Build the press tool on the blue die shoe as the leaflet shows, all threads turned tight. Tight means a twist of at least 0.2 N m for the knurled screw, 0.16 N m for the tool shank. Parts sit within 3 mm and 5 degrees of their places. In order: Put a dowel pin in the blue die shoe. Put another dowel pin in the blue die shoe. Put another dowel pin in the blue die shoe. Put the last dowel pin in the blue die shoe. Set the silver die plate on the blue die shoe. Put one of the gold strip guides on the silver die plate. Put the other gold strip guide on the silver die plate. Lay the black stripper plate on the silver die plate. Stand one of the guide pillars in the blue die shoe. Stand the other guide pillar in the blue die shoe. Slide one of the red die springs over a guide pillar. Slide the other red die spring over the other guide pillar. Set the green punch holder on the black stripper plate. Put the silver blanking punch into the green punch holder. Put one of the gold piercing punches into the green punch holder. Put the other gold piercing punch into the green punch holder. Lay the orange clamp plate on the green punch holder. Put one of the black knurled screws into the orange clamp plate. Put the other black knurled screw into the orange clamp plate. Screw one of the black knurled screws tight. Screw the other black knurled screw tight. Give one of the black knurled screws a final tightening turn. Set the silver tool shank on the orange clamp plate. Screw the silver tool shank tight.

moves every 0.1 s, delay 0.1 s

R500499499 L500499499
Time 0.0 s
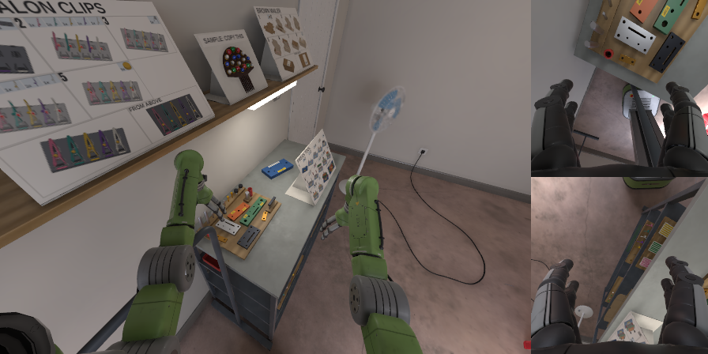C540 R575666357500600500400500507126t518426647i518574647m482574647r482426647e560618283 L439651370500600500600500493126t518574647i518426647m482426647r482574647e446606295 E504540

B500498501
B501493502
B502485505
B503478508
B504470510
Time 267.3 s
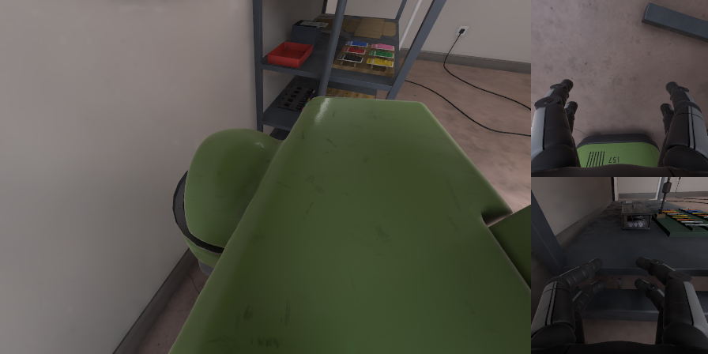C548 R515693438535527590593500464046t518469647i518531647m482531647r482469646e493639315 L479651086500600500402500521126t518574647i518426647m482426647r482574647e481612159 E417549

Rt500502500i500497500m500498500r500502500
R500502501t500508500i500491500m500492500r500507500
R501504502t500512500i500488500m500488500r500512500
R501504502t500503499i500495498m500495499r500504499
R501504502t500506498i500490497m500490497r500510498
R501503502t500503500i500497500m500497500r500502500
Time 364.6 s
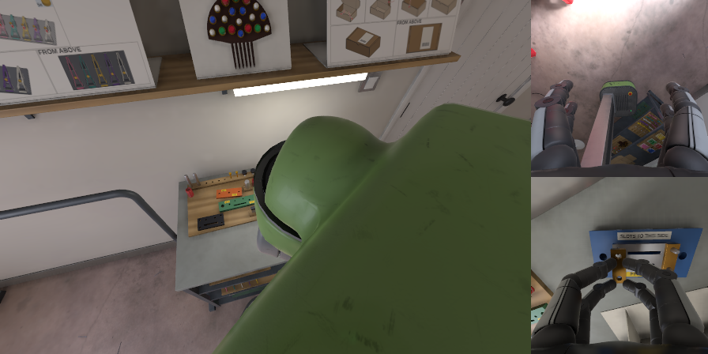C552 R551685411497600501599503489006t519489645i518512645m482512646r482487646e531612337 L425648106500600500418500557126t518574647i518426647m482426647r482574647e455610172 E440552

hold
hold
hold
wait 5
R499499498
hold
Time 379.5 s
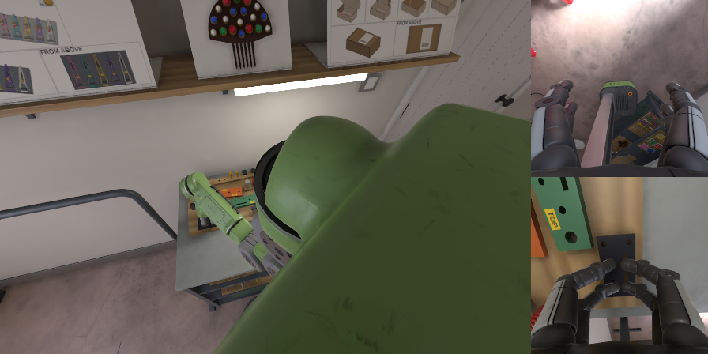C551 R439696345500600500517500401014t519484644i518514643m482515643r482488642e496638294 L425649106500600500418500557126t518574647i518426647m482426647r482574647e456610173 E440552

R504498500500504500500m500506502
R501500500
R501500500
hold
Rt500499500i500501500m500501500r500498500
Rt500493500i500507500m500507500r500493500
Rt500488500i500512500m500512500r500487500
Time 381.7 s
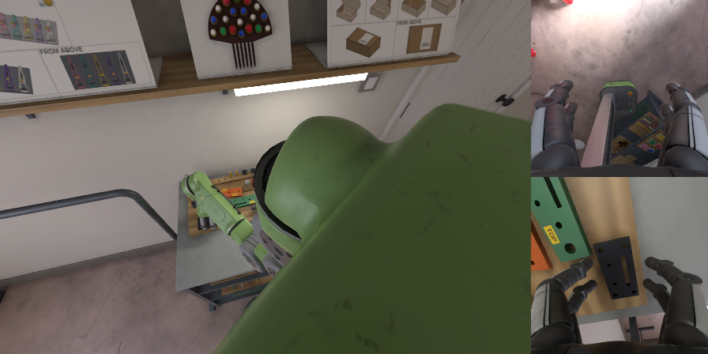C551 R440696345500600500503500400078t519453647i518547647m482547647r482454647e497638293 L425649106500600500418500557126t518574647i518426647m482426647r482574647e456610173 E440552

R500500500500518500500t500481500i500518500m500518500r500482500
R499500500500518500500t500486500i500517500m500517500r500483500
R499500500500518501500t500491500
R500500500500519501500t500494500
R500500500500519500500
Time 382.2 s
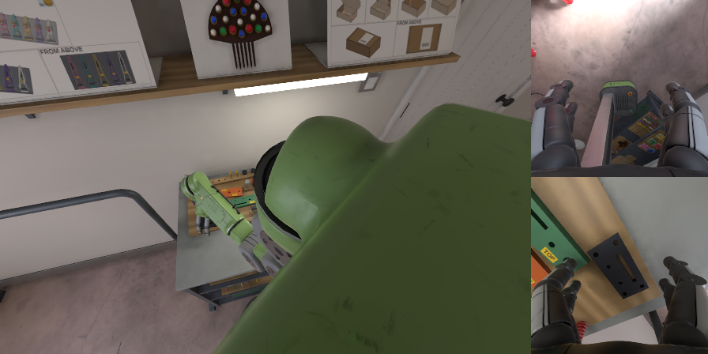C551 R439696345500600500470500405125t519430647i518571647m482571647r482429647e496638293 L425649106500600500418500557126t518574647i518426647m482426647r482574647e456610173 E440552

R499500500500518500500t500499500
R499500500500518500500
R499500500500518500500
R500500500500519500500
R500500500500519500500
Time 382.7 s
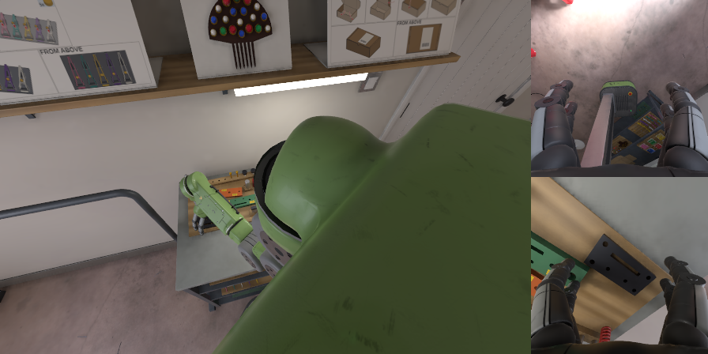C551 R438696345500600500439500421126t519429647i518572647m482572647r482428647e495639294 L425649106500600500418500557126t518574647i518426647m482426647r482574647e456610173 E440552

R500500500500518500500
R499500500500518501500
R499500500500518501500
R500500500500518500500
R500500500500519500500
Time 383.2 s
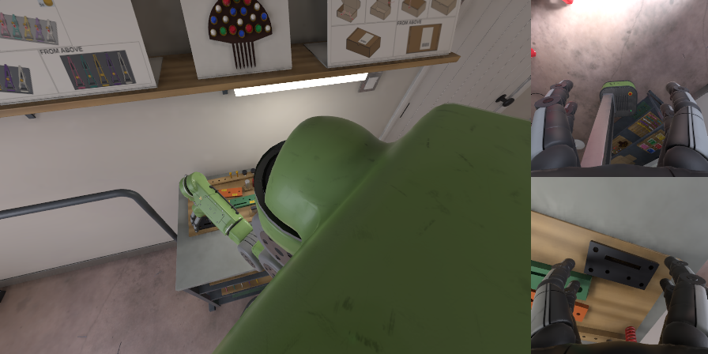C551 R438696345500600500416500446126t519429647i518572647m482572647r482428647e495639294 L425649106500600500418500557126t518574647i518426647m482426647r482574647e456610173 E440552

R499500500500518500500
R500500500500516500500
R500500500500513500500
R500499500500509500500
R500499500500505500500
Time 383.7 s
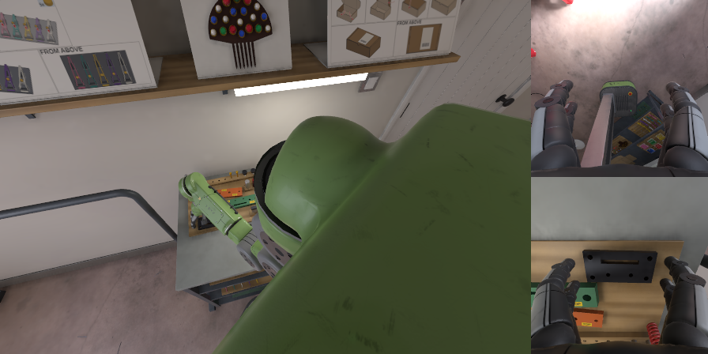C551 R437697345500600500404500473126t519429647i518572647m482572647r482428647e495639294 L425649106500600500418500557126t518574647i518426647m482426647r482574647e456610173 E440552

hold
hold
R501499500500500501500
hold
hold
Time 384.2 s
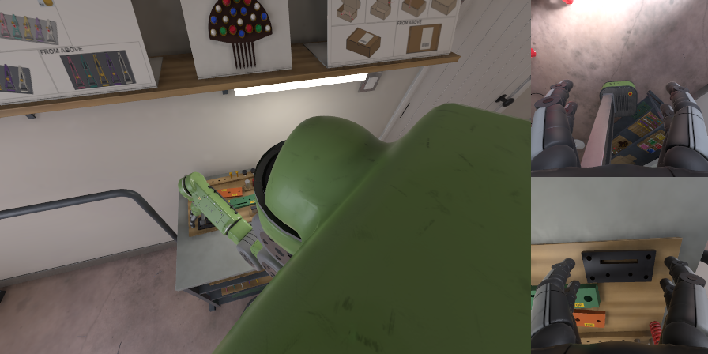C551 R437696345500600500403500476126t519429647i518572647m482572647r482428647e495639294 L425649106500600500418500557126t518574647i518426647m482426647r482574647e456610173 E440552

hold
hold
R501500500
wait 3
R502505500
R502510500
R502512500
R501511500
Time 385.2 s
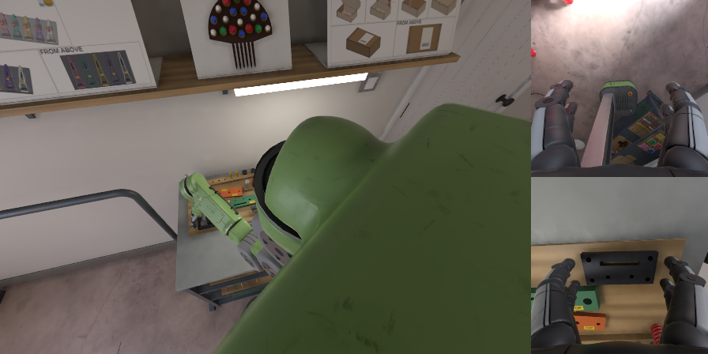C551 R437699345500600500403500476126t519429647i518572647m482572647r482428647e495640294 L425649106500600500418500557126t518574647i518426647m482426647r482574647e456610173 E440552

R501507500
hold
hold
Rt500502500i500497500m500497500r500502500
Rt500508500i500492500m500492500r500508500
Rt500511500i500488500m500488500r500512500
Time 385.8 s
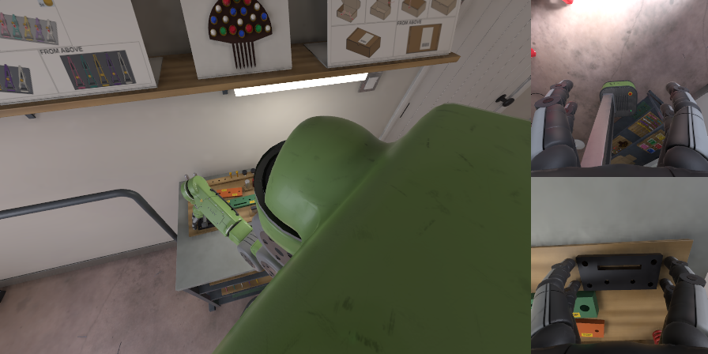C551 R437702345500600500403500476124t519430647i518570647m482570647r482430647e495640294 L425649106500600500418500557126t518574647i518426647m482426647r482574647e456610173 E440552

Rt500510500i500489500m500489500r500511500
Rt500503500i500499500m500499500r500501500
Rt500509503i500482504m500482504r500517504
Rt500521504i500464503m500464503r500535503
Rt500530503i500451500m500451500r500548500
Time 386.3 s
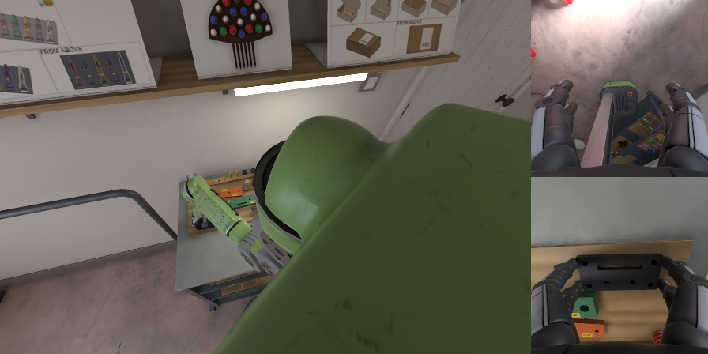C551 R437702345500600500403500476114t519435647i518565646m482565646r482435646e495640294 L425649106500600500418500557126t518574647i518426647m482426647r482574647e456610173 E440552

Ri500453499m500453499
Rr500548499
R502499500
hold
R502497500
R502494500
R501492500
R500491500
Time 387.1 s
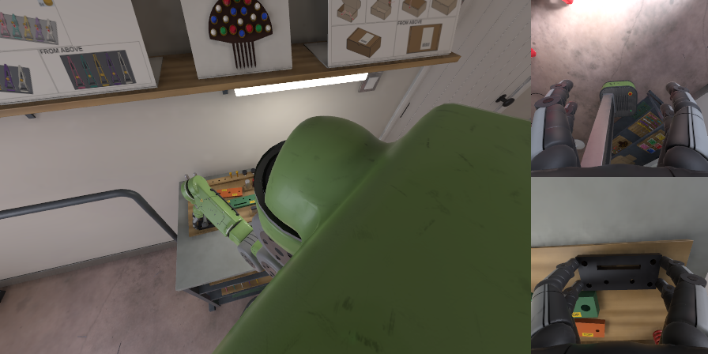C551 R438701345500600500403500476112t519436648i518563647m482563647r482436647e495640294 L425648106500600500418500557126t518574647i518426647m482426647r482574647e456610172 E440552

R500491500
R500492500
hold
hold
hold
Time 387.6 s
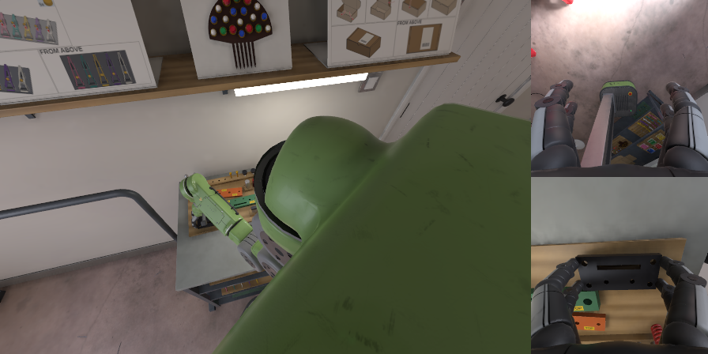C551 R437698345500600500403500476112t519436648i518563647m482563647r482436647e495640294 L425648106500600500418500557126t518574647i518426647m482426647r482574647e456610172 E440552

R504494501500497500500
R507490501500493500500
R510489502500488500500
R514490502500484500500
R515490503500482500500
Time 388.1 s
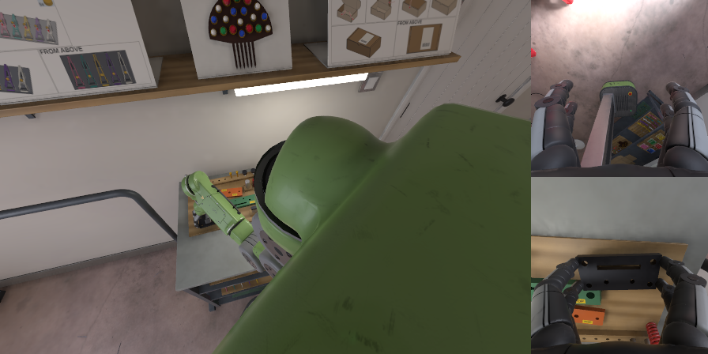C551 R440695346500600500407500463112t519436648i518563647m482563647r482436647e496639293 L425648106500600500418500557126t518574647i518426647m482426647r482574647e456610172 E440552

R515491504500481500500
R515491504500481499500
R517492503500481499500
R518491504500481500500
R519491504500481500500
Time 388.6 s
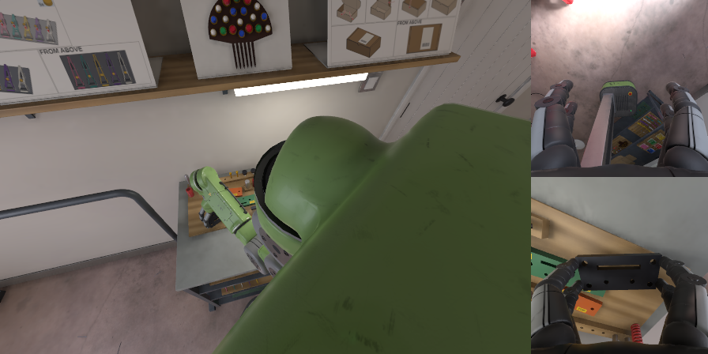C551 R449691348500600500426500433112t519436648i518563647m482563647r482436647e500639292 L425648106500600500418500557126t518574647i518426647m482426647r482574647e456610172 E440552

R521491504500482500500
R524490504500482500500
R526489505500481499500
R528488506500481499500
R530488506500481500500
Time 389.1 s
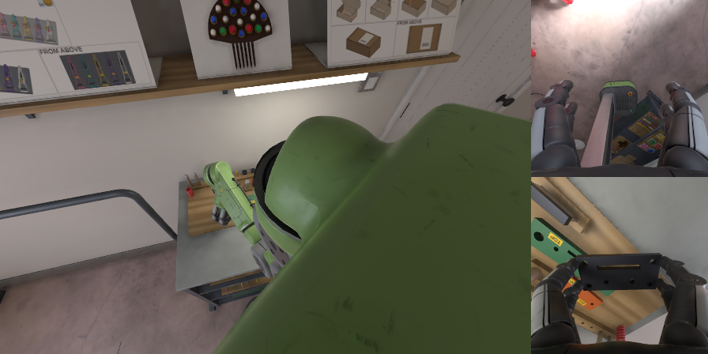C551 R459687350500600500450500413112t519436648i518563647m482563647r482436647e504638290 L425648106500600500418500557126t518574647i518426647m482426647r482574647e456610172 E440552

R532487506500481500500
R535486507500482499500
R538486508500482499500
R539486510500481499500
R538485512500481499500
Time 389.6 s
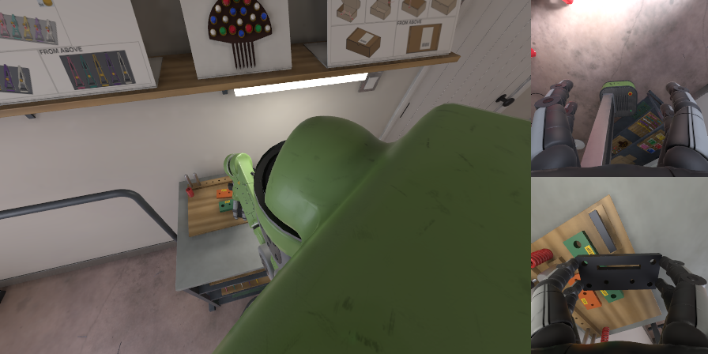C551 R479680355500600500487500401112t519436648i518563647m482563647r482436647e509635287 L425648106500600500418500557126t518574647i518426647m482426647r482574647e456610172 E440552

R538485514500481499500
R538485516500481500500
R537485518501481500500
R536484519501481499500
R536484520500481499500
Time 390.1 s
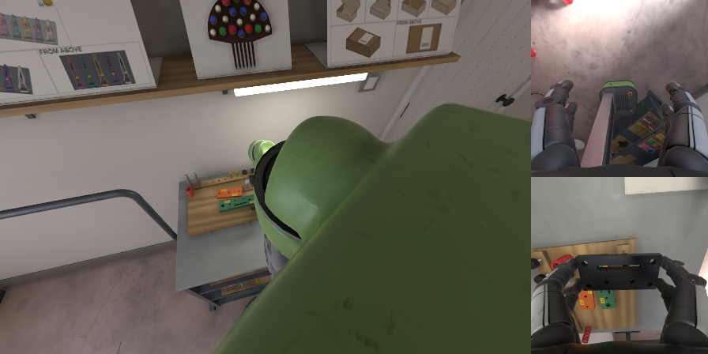C551 R496674362499600500519500402112t519436648i518563647m482563647r482436647e511630289 L425648106500600500418500557126t518574647i518426647m482426647r482574647e456610172 E440552

R536484522500482499500
R536484523501482499500
R536484524501481500500
R535484525500481500500
R535483525500481499500
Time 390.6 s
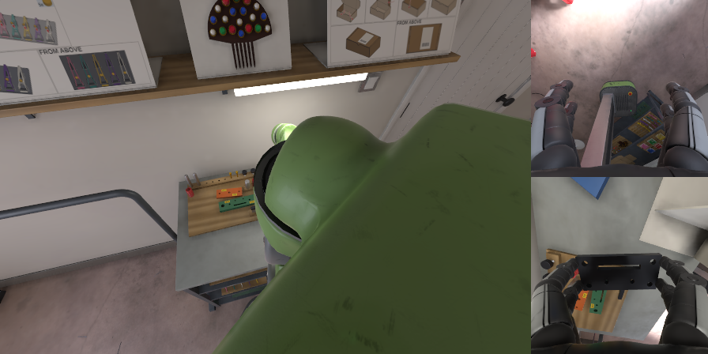C551 R518665376500600500555500416112t519436648i518563647m482563647r482436647e514623300 L425648106500600500418500557126t518574647i518426647m482426647r482574647e456610172 E440552

R534483526501481499500
R534483526501481500500
R534484526501481500500
R535484526501482499500
R535486526501482499500
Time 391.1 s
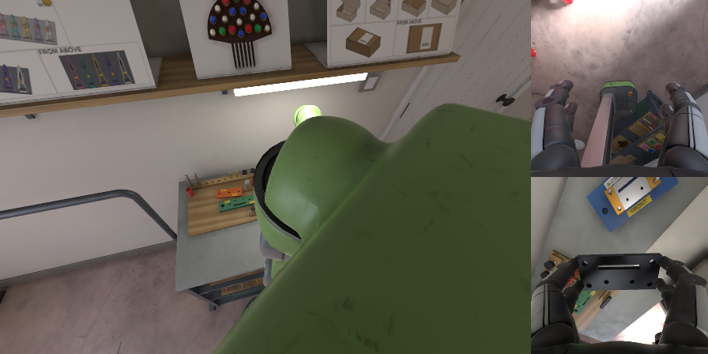C552 R536658390500600499580500441112t519436648i518563647m482563647r482436647e520613315 L425648106500600500418500557126t518574647i518426647m482426647r482574647e456610172 E440552

R534489525501481500500
R534495525501481500500
R534502525501481500500
R532515525501482500500
R530527523502484499500
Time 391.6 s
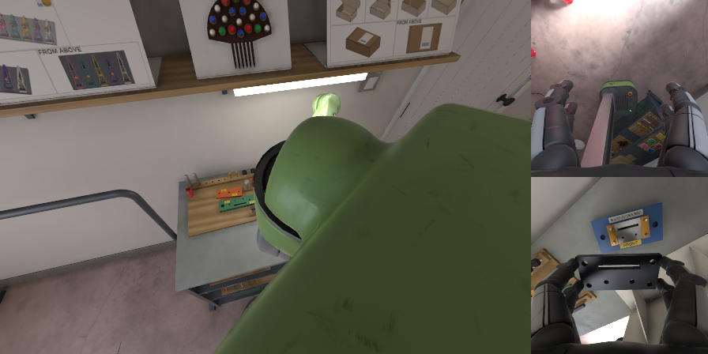C552 R554657404500600499596500472112t519436648i518563647m482563647r482436647e530603330 L425648106500600500418500557126t518574647i518426647m482426647r482574647e455610172 E440552

R522539516502488499500
R514546510502492499500
R506545505502496500500
R502538501
R499525499502500499500i500455499r500549499
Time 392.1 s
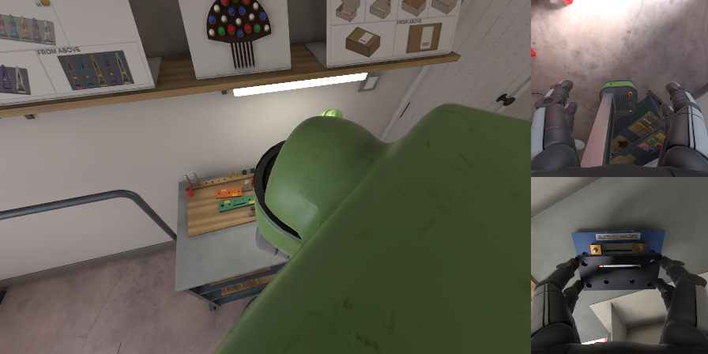C552 R563679411499600499599501489112t519436648i518563647m482563647r482436647e536604339 L425648106500600500418500557126t518574647i518426647m482426647r482574647e455610172 E440552

R498513499
R498505499
R500501499
R500499499
hold
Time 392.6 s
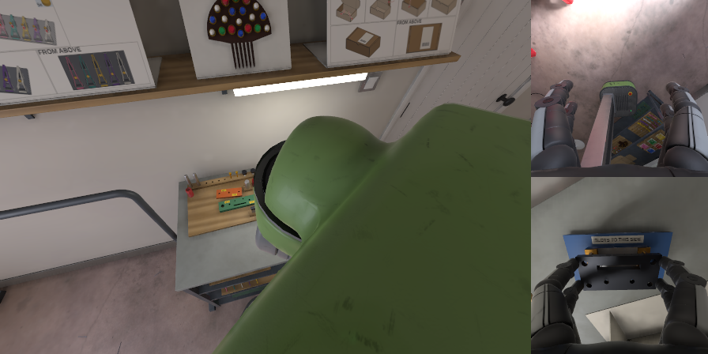C552 R563685411500600500599500489112t519436648i518563647m482563647r482436647e537607340 L425648106500600500418500557126t518574647i518426647m482426647r482574647e455610172 E440552

hold
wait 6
R499497498
hold
R499497498
hold
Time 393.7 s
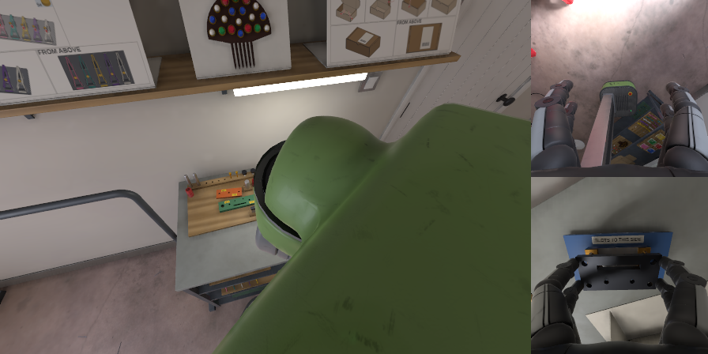C552 R563685411500600501599500488112t519436648i518563647m482563647r482436647e536607339 L425648106500600500418500557126t518574647i518426647m482426647r482574647e455610172 E440552

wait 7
R499498499
R499500499
R500502499
R500503499
R500503499
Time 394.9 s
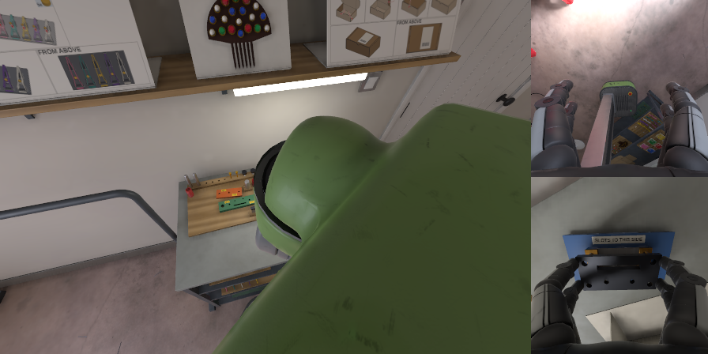C552 R563687411500600501599500488112t519436648i518563647m482563647r482436647e536607339 L425648106500600500418500557126t518574647i518426647m482426647r482574647e455610172 E440552

R500502499
R500501499
R500501499
R500501499
R499502498
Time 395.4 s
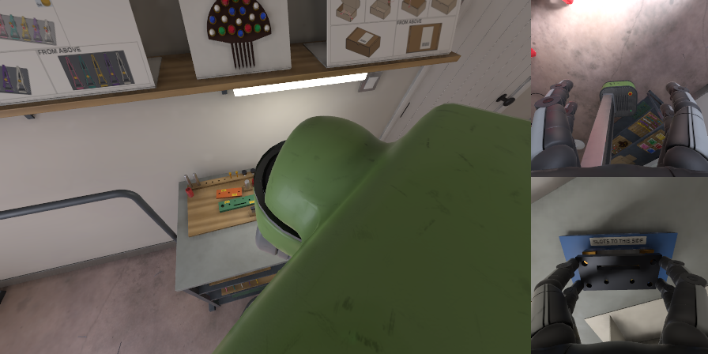C552 R563689411500600501599500489112t519436648i518563647m482563647r482436647e536607340 L425648106500600500418500557126t518574647i518426647m482426647r482574647e455610172 E440552

R500502499
R500502499
R500501499
R499502498
R500502499
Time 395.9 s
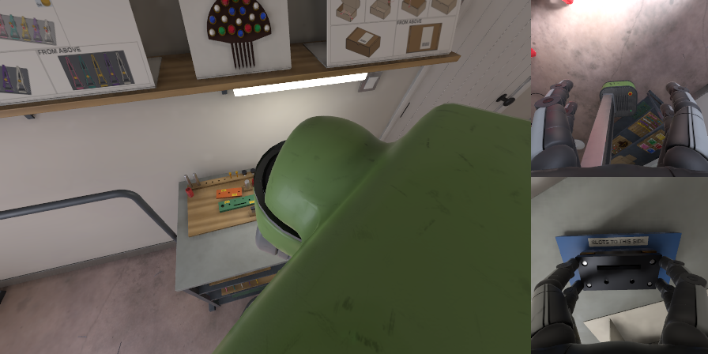C552 R563692411500600501599500488112t519436648i518563647m482563647r482436647e537607340 L425648106500600500418500557126t518574647i518426647m482426647r482574647e455610172 E440552

R500502499
R500501499
hold
Rt500529502m500455499r500550499
hold
hold
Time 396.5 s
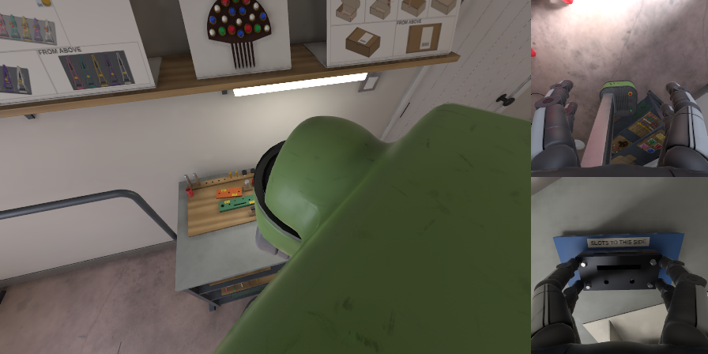C552 R563693411500600501599500488112t519436648i518563647m482563647r482436647e537607341 L425648106500600500418500557126t518574647i518426647m482426647r482574647e455610172 E440552

R500500499t500515502i500477502m500477502r500526503
Rt501500500i500500501m500500501r500501500
Rt500499500i500501500m500501500r500499500
Rt500499500i500501500m500501500r500499500
Rt500498500i500501500m500501500r500498500
Rt500498500i500502500m500502500r500498500
Rt500495500i500505500m500505500r500495500
Rt500496500r500497500
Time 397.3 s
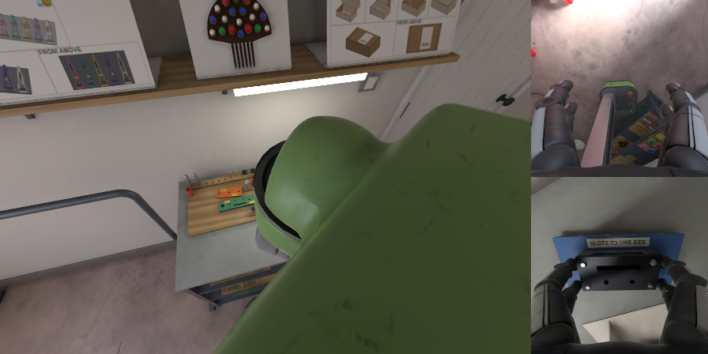C552 R563693411500600501599500488119t519432647i518567647m482567647r482432647e537607342 L425648106500600500418500557126t518574647i518426647m482426647r482574647e455610172 E440552

Ri500503500m500503500r500498500
Ri500501500m500501500
R499497499
R500493499
R500491499
R500490499
R499492498
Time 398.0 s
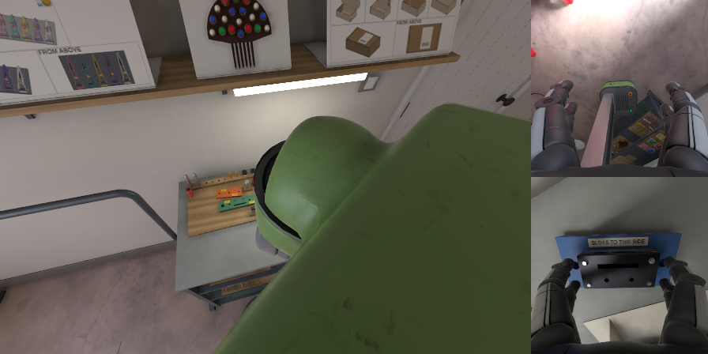C552 R563691411500600501599500488126t519428647i518571647m482571647r482429647e537607341 L425648106500600500418500557126t518574647i518426647m482426647r482574647e455610172 E440552

hold
R500498499
hold
hold
R496489499500501501500t499505499i500495500m500495500r500506500
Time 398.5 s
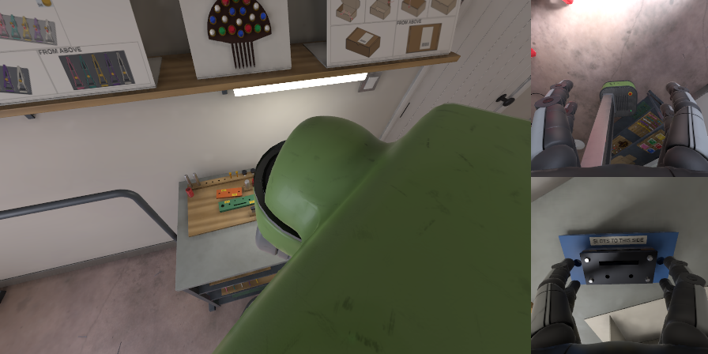C552 R563689411500600501599500488126t519428647i518571647m482571647r482429647e537607340 L425648106500600500418500557126t518574647i518426647m482426647r482574647e455610172 E440552

R490478499499503501500t499510499i500490500m500489500r500511500
R476471500499508500500t500511500i500489500m500489500r500512500
R463469499498513500500t500510500i500490500m500489500r500511500
R453471499497516501500t500507500i500490500m500489500r500511500
R449474499497518501500t500505500i500489500m500489500r500512500
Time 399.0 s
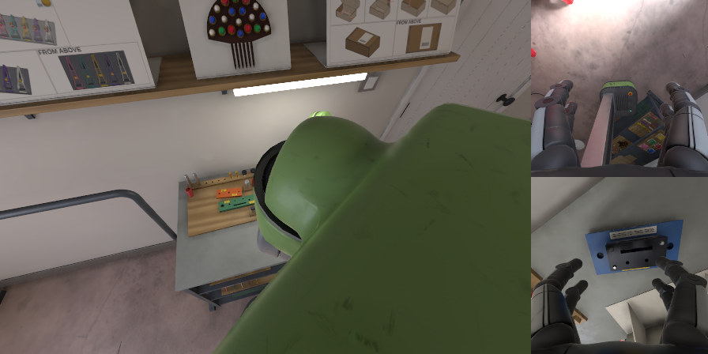C552 R553679411500600500597500477104t518439647i518560647m482559647r482441647e531608338 L425648106500600500418500557126t518574647i518426647m482426647r482574647e455610172 E440552

R446478499497518501500t500505500i500490500m500489500r500512500
R446481499496519502500t500507500i500489500m500489500r500512500
R446483498496519502500t500508500i500489500m500489500r500512500
R445484497497519502500t500509500i500489500m500489500r500512500
R445487494497519503500t500509500i500489500m500488500r500512500
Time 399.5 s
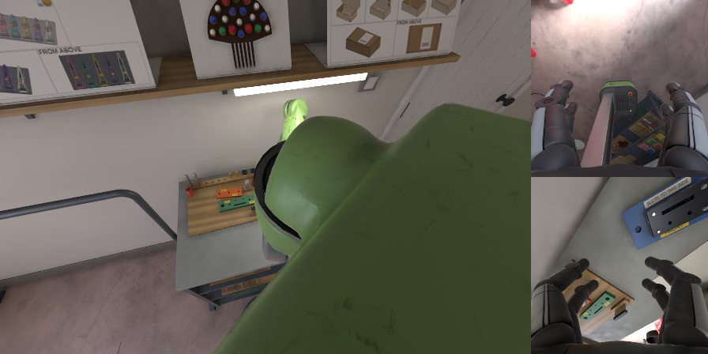C552 R523666410497600495582500443076t518451647i518543647m482541647r482460647e520608337 L425648106500600500418500557126t518574647i518426647m482426647r482574647e456610172 E440552

R445489492498519503500t500509500i500488500m500488500r500512500
R445493490498519503500t500508500i500488500m500488500r500512500
R445496488498519503500t500511500i500487500m500487500r500511500
R446498486498519503500t500512500i500494500m500494500r500505500
R447501484498519503500t500512500i500494500m500494500r500504500
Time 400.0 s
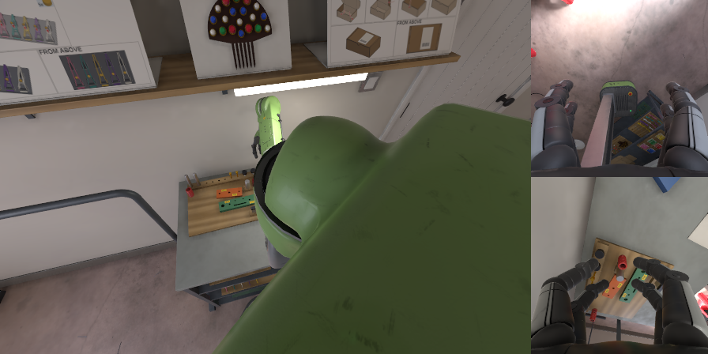C552 R493662406490599494557501418044t518465647i518526647m482524647r482477647e508610334 L425648106500600500418500557126t518574647i518426647m482426647r482574647e456610172 E440552

R448504483498518503500t500512500i500496500
R447506482498518504500t500506498i500487496m500488496r500512497
R447506484499519504500t500502500i500498500m500499500r500501500
R447506487499519504500t500502500m500501500
R447506489499519504500i500504501
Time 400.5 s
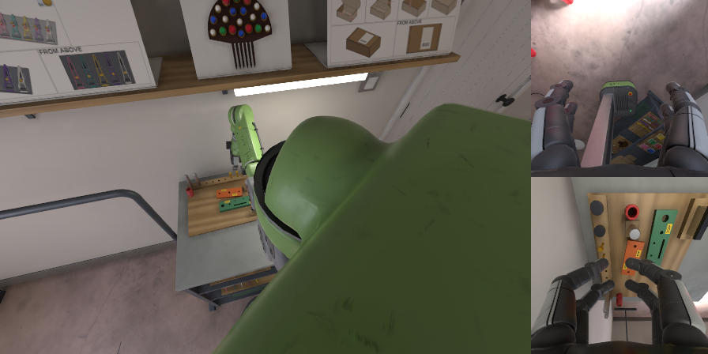C552 R464665397483598496526500403024t518477646i518517646m482517646r482483646e498617328 L425648106500600500418500557126t518574647i518426647m482426647r482574647e456610172 E440552

R446505491500519504500
R446504494500519504500
R446503496500519504500
R446504498501519504500
R446504500502520503500
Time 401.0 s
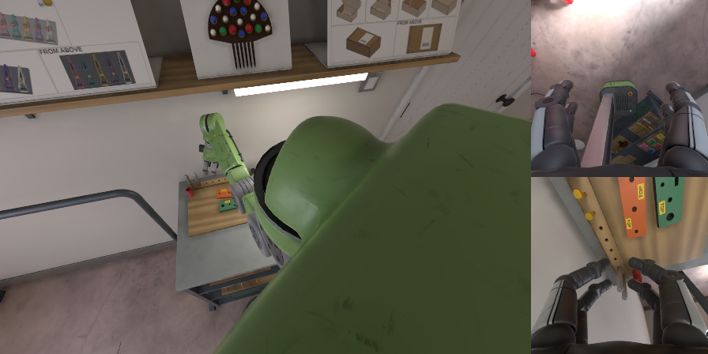C552 R434668394477597502491499400025t518479647i518520646m482520647r482480647e487619326 L425648106500600500418500557126t518574647i518426647m482426647r482574647e456610172 E440552

R446503501502520503500
R447503501502519504500
R452505501502517504500
R460505501502515503500
R473504500501510502500
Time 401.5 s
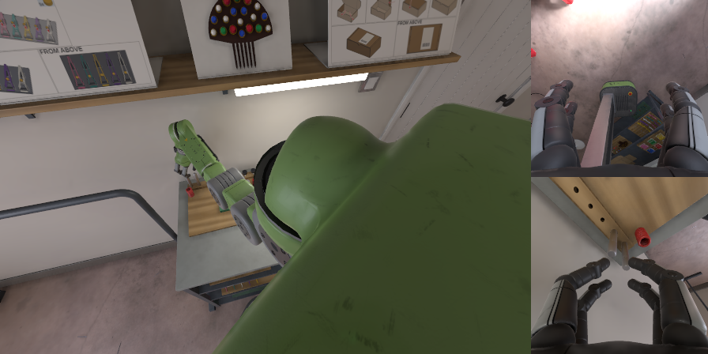C552 R406671394475596512458500409025t518479647i518520646m482520647r482480647e473613328 L426648106500600500418500557126t518574647i518426647m482426647r482574647e456610172 E440552

R486503500501505502500
R496502501
R501501501501501501500
hold
R501500500
